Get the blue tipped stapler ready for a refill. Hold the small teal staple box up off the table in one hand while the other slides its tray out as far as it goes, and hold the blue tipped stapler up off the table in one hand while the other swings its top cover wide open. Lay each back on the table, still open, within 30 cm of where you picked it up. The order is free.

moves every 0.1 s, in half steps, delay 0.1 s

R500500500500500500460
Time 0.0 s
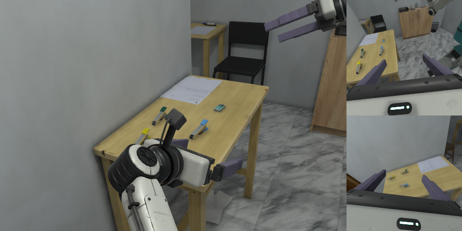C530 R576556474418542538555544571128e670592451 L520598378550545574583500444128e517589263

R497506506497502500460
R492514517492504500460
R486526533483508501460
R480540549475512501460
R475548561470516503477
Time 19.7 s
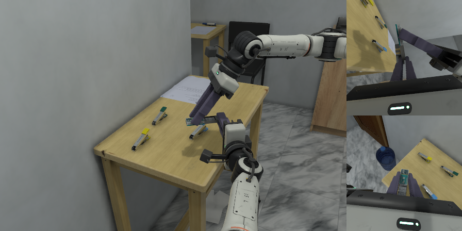C530 R511609434444582494489500599028e618566465 L532610439489500599500400500010e523600300

R496498502
L506500500
hold
hold
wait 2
L500500492
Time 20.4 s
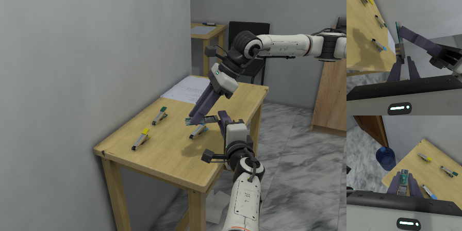C530 R510609434443582494489500599027e618566465 L533610439490500599500400500022e523600300

L501500482
L504500469
R501502501500502500500 L506500457
R505504513500506500500 L505500450
R510510528500512500500 L505500447
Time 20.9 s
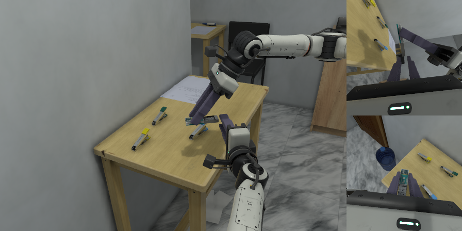C530 R511609434443582494490500600027e618566465 L534610433490500599500400500022e522600293

R516518547500522500500 L506500449
R524524565500532500500 L505498453
R528528577500536500500 L503498467
R528530579500538500500 L502500480e499498480
R529528581500538500500 L501500490e498496490
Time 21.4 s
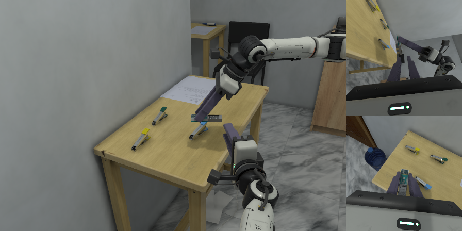C530 R516615449443582508514500599027e625567467 L535610420489500599500400500022e522600281

R531528579501538499500 Le500498497
R531528579501538499500 L500500500
R531530579500536500500
R531528579500536500500
R532528578500538500500
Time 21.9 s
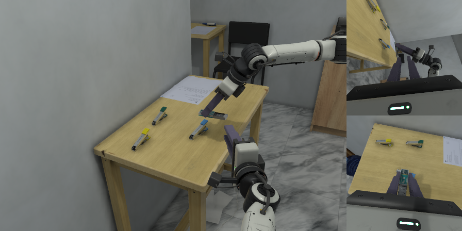C530 R524623471450582527548500588027e631569467 L535610418490500599500400500022e521600280

R532530578501538501500
R532532575503538500500
R529536567501538499500
R522542553500536500500e484510497
R519550539500536500500
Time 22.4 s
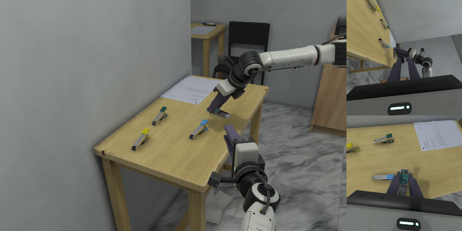C530 R532632492463582544576500565027e632572467 L535610418490500599500400500022e521600280

R514552529500534500500
R509548517501524499500
R506534508503516500500
R503522503
R500510500500502500518
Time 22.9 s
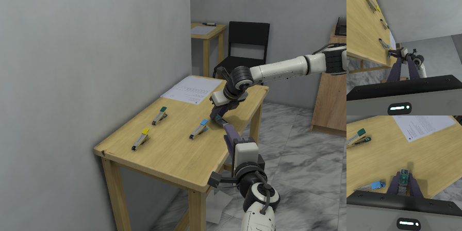C530 R536645500476582552591500542027e626577464 L535610418490500599500400500022e521600280

R500504500
hold
hold
hold
hold
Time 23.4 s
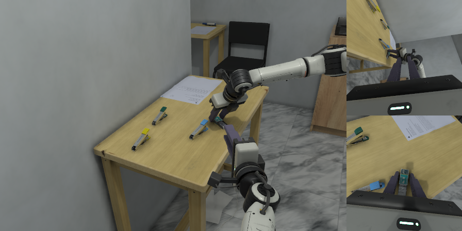C530 R536646500477582552591500541046e626577464 L535610418490500599500400500022e521600280

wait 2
R500494500
R499486499500504500500
R497472497500512500500
R495460493500520500500
R494454489500528500500
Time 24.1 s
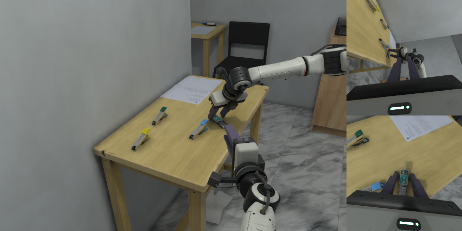C530 R536643499479582553593500537045e624577464 L535610418490500599500400500022e521600280

R492452488500534500500
R489452485500538500500
R488458481500538500510
R482470473499538499500
R476484467499538499500e422484467
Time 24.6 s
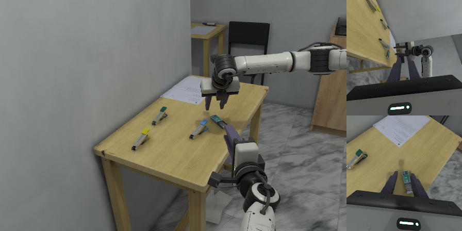C530 R533630495496582557600500506045e611574461 L535610418490500599500400500022e521600280

R471494463500536500500e422476464
R471502463500536500500e421480456
R473514465500536500500e428486448
R474522469501532501500
R482520478501524501500
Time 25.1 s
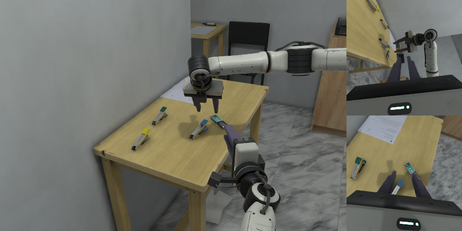C530 R526629485517583553595500470055e589570449 L535610418490500599500400500022e521600280

R491514486500516500500
R495508493500508500500
hold
hold
hold
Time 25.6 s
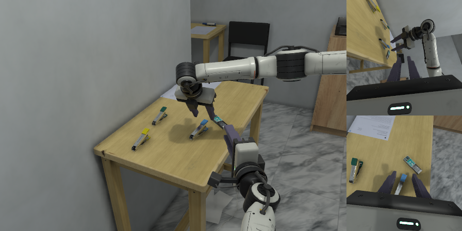C530 R523633482524583551590500457055e581570440 L535610418490500599500400500022e521600280

R501504501500500500487
R501510501
R500516503
R499520501500502500500
R500520500
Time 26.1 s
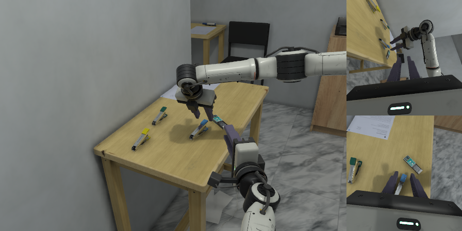C530 R523635482524583551590500457042e581571440 L535610418490500599500400500022e521600280

R500518500
R500514500
R500510500
hold
R500502500
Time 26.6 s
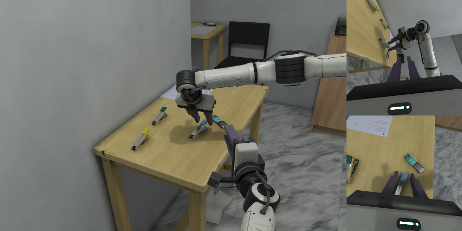C530 R523639482525583551590500456042e580573438 L535610418490500599500400500022e521600280

R500500500500500500460
R500500500500500500460
R500500500500500500460
R500500500500500500464
hold
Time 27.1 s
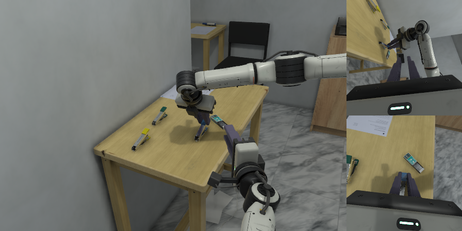C530 R524639482525582551590500456018e580573438 L535610418490500599500400500022e521600280

hold
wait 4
R500496500500498500500
R499488499500496500500
R499480499500488500500
R497476497500480500500
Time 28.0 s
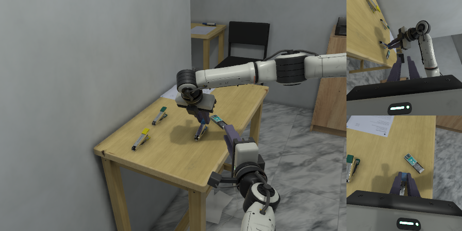C530 R523638482523582552591500459018e581572439 L535610418490500599500400500022e521600280

R496476496500472500500
R493474493500468500500
R494474492499466499500
R494474492499464499500
R492474490500464500500
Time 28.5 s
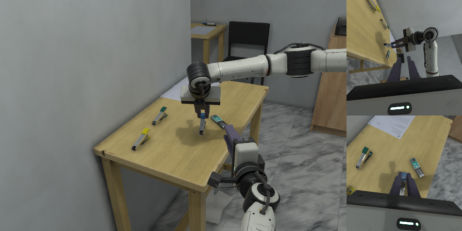C530 R522631480507582556599500487018e590571449 L535610418490500599500400500022e521600280

R492476490500464500500
R494478489499464499500
R494478486499464499500 L500500500500500500516
R492480482500464500500 L499500501500502506500
R490484478499464501500 L494498503498506511500
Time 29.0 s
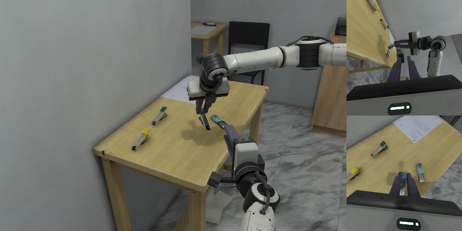C530 R520624477487582555597500523018e600568457 L535610418490500600500400500022e521600280

R492486476499466501500 L490496505497512519500
R493484475500466500500 L489496506498514526500
R493484475499464499500 L489496506499516528500
R493486475499464499500 L489498506497518530500
R493486475500464500500 L488496508496518531500
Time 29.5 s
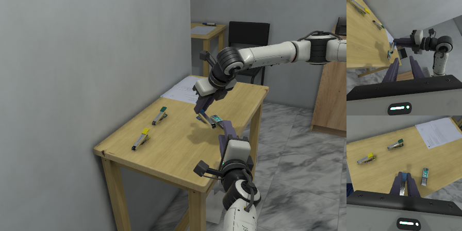C530 R518620470469583547584500555018e609566462 L532609420502501600522403501038e520597279

R492484474500464500500 L488498508496518531500
R492484474500464500500 L486498506496518531500
R493484475500464500500 L483500504497516530500
R494486473500464500500 L485498505497518530500
R494486473499464501500 L486498506496518531500
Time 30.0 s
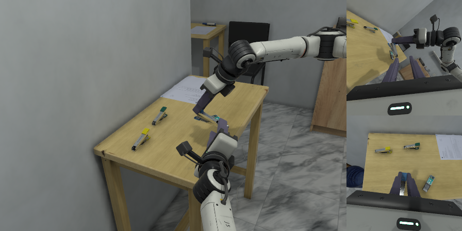C530 R516616463455582534560499580018e616564465 L528609422518508598550414498038e525604280

R495486476497464500500 L486496506497516533500
R496488478499464499500 L485500505497516530500
R495488479500464500500 L483498506497518530500
R496490480500464500500 L485498505496518531500
R498492482500464500500e517490505 L485500505496518531500
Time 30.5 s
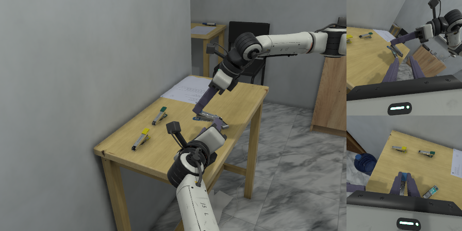C530 R514612456446583516528500596018e622563467 L524608423531519593573433490038e522601287

R498490482500464500500e513490504 L483500506496518531500
R498490482500464500500e509494502 L483500506497516530500
R499492480500462500500 L485500505497516530500
R499492480500462500500 L483500504496518531500
R499490480500464500500 L482500505496518531500
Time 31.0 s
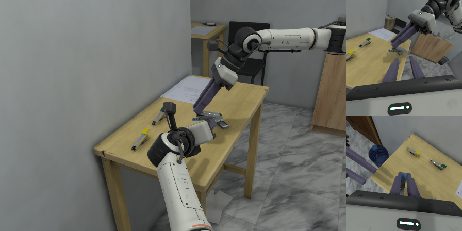C530 R514610451444583496493500600018e625561468 L520608425538532586587456478038e517594294

R499490480500464500500 L482500505496516531500
R502490480500464500500 L482500505496516531500
R502492480500464500500 L482500505496518531500
R501492482500464500500 L482500505496518531500
R501490482500464500500 L482500505497516530500
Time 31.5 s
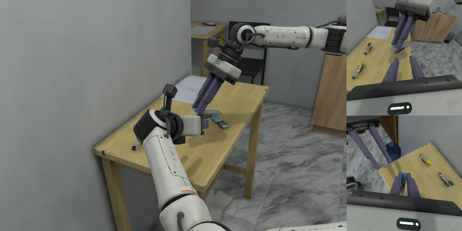C530 R514607445448582477459500591018e624561467 L514608426540548578591483463038e514585303

R502490480500464500500 L482500502497514527500
R502490480500464500500 L487500502497512521500
R502492483500464500500 L492500503498508514500
R502492483500464500500 L496500502
R502490483500464500500
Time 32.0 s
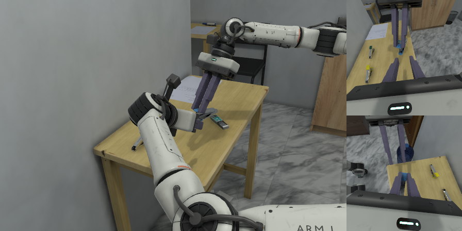C530 R515605440460582460430500571018e617562466 L511608427538557572588500453038e513578309

R502490483503466500500
R503492484503468500500
R504494490500476500500
R503496494500484500500
hold
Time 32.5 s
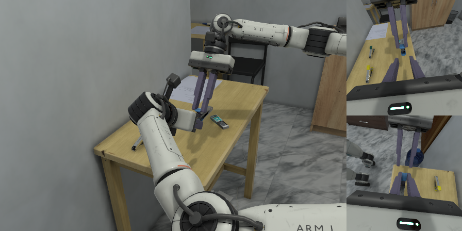C530 R515602436472582451413500549018e608561462 L511608427538557572588500453038e513578309

hold
R500500500500500500500
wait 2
L503502506
L506502511
L511502521
L515504528
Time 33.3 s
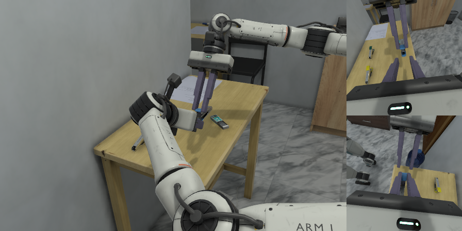C530 R515602436473583450412500547018e607561462 L512608428538557572588500453038e513578310

L517504529
L514502526501500501500
L512502522
L509502519
L506500514
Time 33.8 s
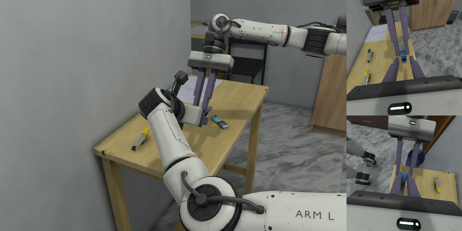C530 R515602436473583450412500547018e607561462 L515609435538557573588500453038e516578316

L503500508
hold
hold
L500500500500500500462
hold
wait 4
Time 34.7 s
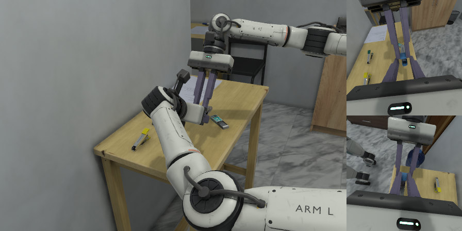C530 R515602436473583450412500547018e607561462 L516609438538557573588500453038e516577318

hold
hold
hold
hold
R500494500496500502500 L499500499501500499500
R500488500490500505500 L499498499504500498500
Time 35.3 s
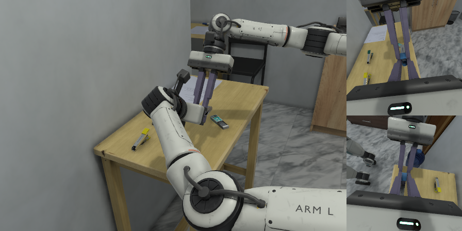C530 R515602436473582450412500547018e607561462 L516609437538557573588500453018e516577318

R501480501485500508500 L498498496506500497500
R501474501479500511500 L498496496510500495500
R501470501475500513500 L497496494511500494500
R501464501472500515500 L495492493512500492500
R503460503471500517500 L497492492514500494500
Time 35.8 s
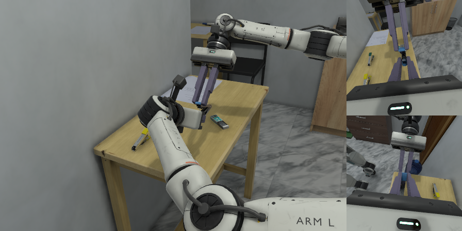C530 R516595436466568435412500547018e610563463 L516608436541549577588500453018e517581315

R502460504470500516500 L495492493514498494500
R503462506470500516500 L495492493512500492500
R503462506470500516500 L494492492512500492500
R503462506470500516500 L495490490512500492500
R503464506470500516500 L495490490514498494500
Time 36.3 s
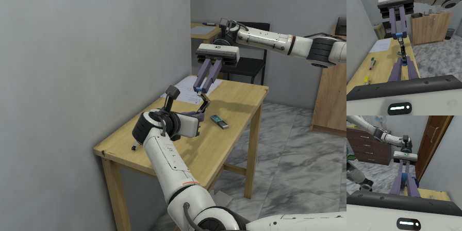C530 R516584438457539419412500547018e613569463 L515605434544535583588500453018e518587311

R505464507470500516500 L495488490514498494500
R506464508470500516500 L495486490514500491500
R505466510470502516500 L494486492512500492500
R505466510468500517500 L494486492514500494500
R505466510468500517500 L494484492515498492500
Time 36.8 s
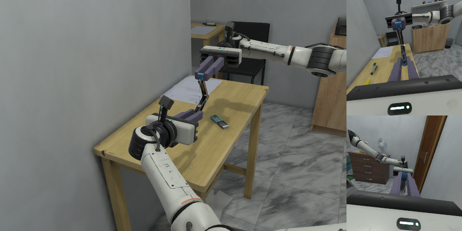C530 R518575440453506412412500547018e614576461 L513602432546520586588500453018e520592309

R506468508470500516500 L495484490515500492500
R505470510470500516500 L494482492512500492500
R506470511468500517500 L495482493512500492500
R508470510468500517500 L497480492515500492500
R508472510468498517500 L497480492515498492500
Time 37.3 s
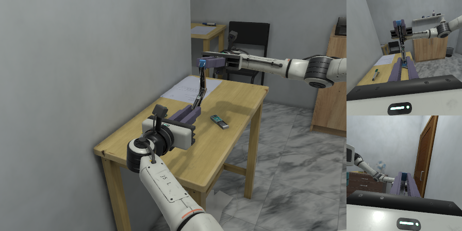C530 R519566442455472416412500547018e612583458 L512596429547505588588501453018e522596308

R505472510468498517500e484520482 L495478493514498491500
R505474510468500517500e488520484 L495478493514500491500
R506476511468500517500e488526478 L497478494512500492500
R506476511468500517500 L497478494514500494500
R505476510468500517500 L497476494515500492500
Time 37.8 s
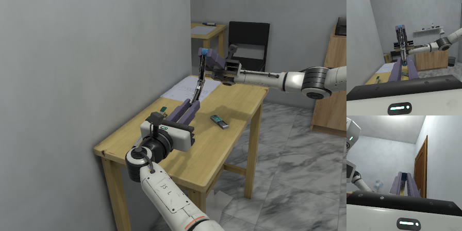C530 R521559445462441429412500547018e608590452 L511590427546490588589501454018e525600308

R505478510468500517500 L498476496512500492500
R506482508472500515500 L497478497511500494500
R505484507477500514500 L497482497510500495500
R503490506483500509500 L499488499507500495500
R502492504489500506500 L499492499
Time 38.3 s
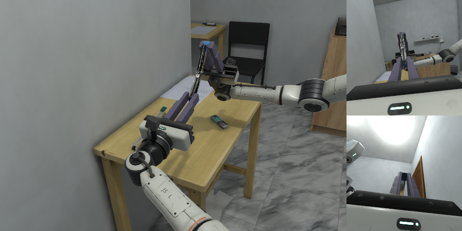C530 R522554448472420447412500547018e605597445 L511584426545476586589501454018e527601310

R501494501493500505500 L500494500501500499500
L500498500501500499500
R500496500
R500498500496498502500 L500500500
hold
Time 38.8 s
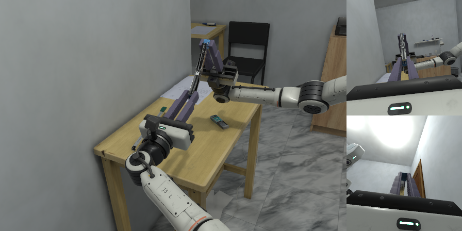C530 R522553448473418450412500547018e604598444 L510583426545474586589500454018e528602311

hold
R501498499499500501520
hold
R500498500
hold
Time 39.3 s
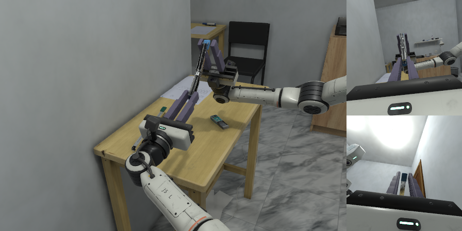C530 R522553448474417451412500547037e604598443 L510583426545474586589500453018e528602311

R501502501
R505506507
R508512515501500499522
R515518525503500497500
R521522530508502494500 L500500500
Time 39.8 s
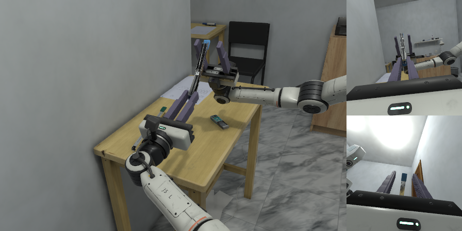C530 R523555451474417450412500547060e603598444 L510583426545474586589500454018e528602310

R522520526516504488500 L500512503496498502500
R524516519523504483500 L500526508492496503500
R525514514527504479500 L501544514482492505500
R525516512530506479500 L498562520475488507500
R525516512530506479500 L500572521471486508500
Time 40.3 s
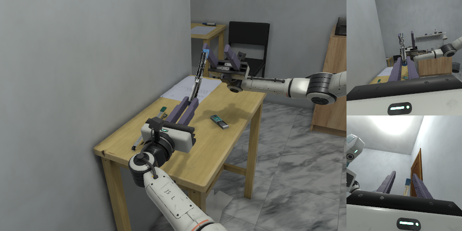C530 R530560457460433437414503551060e613595451 L510591429542485590591498458018e528602309

R525516514529506477500 L498578523471486508500
R526516513530506479500 L497578521471486508500
R526516516530506479500 L497578521469486510500
R526516516530504479500 L497578521469486510500
R526516516531504477500 L498578520469486510500
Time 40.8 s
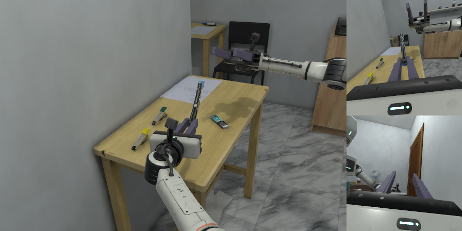C530 R537565461445464425418505557060e628587460 L510613435529515594596496471018e526602305

R526516516530506476500 L497578519468486509500
R528518517529506477500 L497576519468486509500
R529518518530506479500 L498572517469486510500
R529516518530506479500 L497568516471486508500
R529516518529506477500 L496558513475488507500
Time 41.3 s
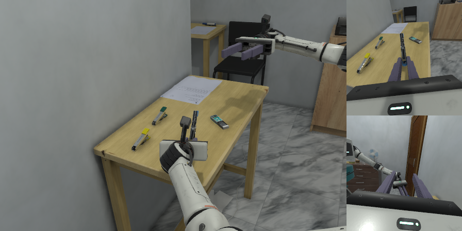C530 R545569465437499422423505563060e640576466 L509634440514545588599498486018e522596309

R529518518531504477500 L498548511480492507500
R531518520531504477500 L497534506487494505500
R531516523529506477500 L499524501
R531516520527506479500 L501514501
R528516517526504480500 L501508501500500500518
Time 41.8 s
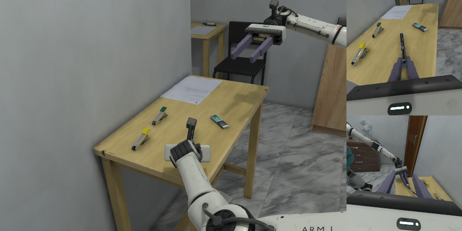C530 R553574471437534431427503568060e649567468 L508645442506557582600501492018e523592316

R521512516522502485500
R513506512515502489500
R507502504
hold
hold
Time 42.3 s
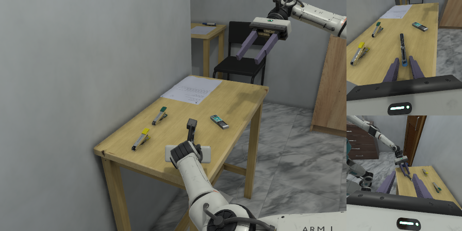C530 R557576474440550438429500570060e652562468 L509645443506557582600501492036e523592316

R499500501
hold
R500500500
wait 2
L500496497
L498490493500500500524
L498478487
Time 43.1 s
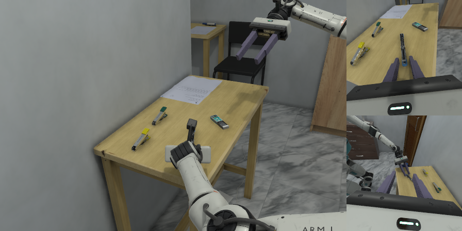C530 R557576474439550438429500570060e652562468 L509645442506557582600501492036e523592315

L499466480
L498452469
L497442462e472482453
L495440461
L498444463
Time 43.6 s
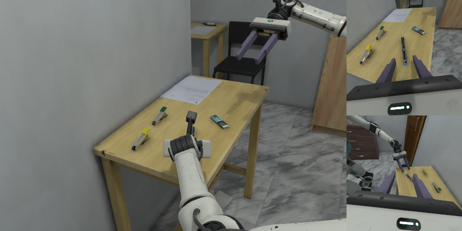C530 R557576474439550438429500570060e652562468 L508634435506557582600501492060e517588306

L499458472
L499474483
L501488493
hold
hold
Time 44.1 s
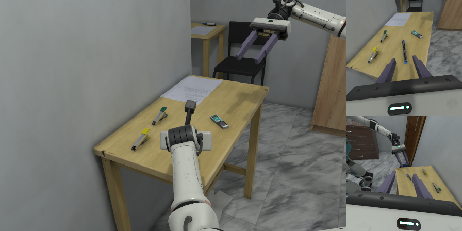C530 R557576474439550438429500570060e652562468 L507624429506557582600501492060e513584299

hold
hold
hold
hold
hold
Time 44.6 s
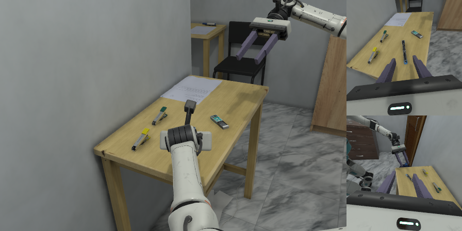C530 R557576474439550438428500570060e652562468 L507624429506557582600501492060e513584299

hold
hold
hold
hold
hold
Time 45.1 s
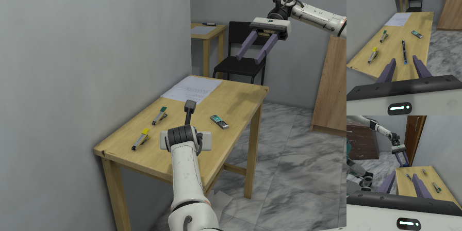C530 R557576474439550438428500570060e652562468 L507624429506557582600501492060e513584299

done
